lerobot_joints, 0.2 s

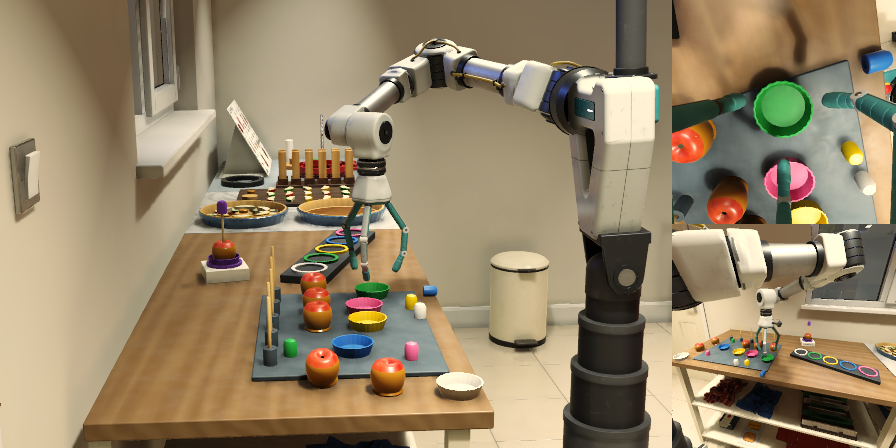R joints 112 57 -124 113 -87 70 100, 439 -227 871, 0 0 -100, -68 73 0, 87, tips 0 -50 199, 44 25 199, -43 25 199. Torso joints 335. Base. Camera 571 1597 1379, -3 -98 -22, -100 3 -1
{"j1.pos": 112.4, "j2.pos": 56.7, "j3.pos": -124.2, "j4.pos": 113.1, "j5.pos": -87.0, "j6.pos": 69.9, "j7.pos": 99.8, "grip.pos": 50, "thumb_x.pos": 0.0, "thumb_y.pos": -50.1, "thumb_z.pos": 199.2, "index_x.pos": 43.7, "index_y.pos": 24.8, "index_z.pos": 199.3, "middle_x.pos": -43.4, "middle_y.pos": 24.9, "middle_z.pos": 199.2, "t1.pos": 335.3, "forward.pos": 0.0, "left.pos": 0.0, "turn_left.pos": 0.0}

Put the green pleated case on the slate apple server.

{"j1.pos": 111.4, "j2.pos": 56.5, "j3.pos": -124.5, "j4.pos": 112.8, "j5.pos": -87.8, "j6.pos": 69.0, "j7.pos": 99.9, "grip.pos": 49, "thumb_x.pos": 0.0, "thumb_y.pos": -48.6, "thumb_z.pos": 199.2, "index_x.pos": 42.3, "index_y.pos": 24.3, "index_z.pos": 199.3, "middle_x.pos": -42.0, "middle_y.pos": 24.6, "middle_z.pos": 199.2, "t1.pos": 335.2, "forward.pos": 0.0, "left.pos": 0.0, "turn_left.pos": 0.0}
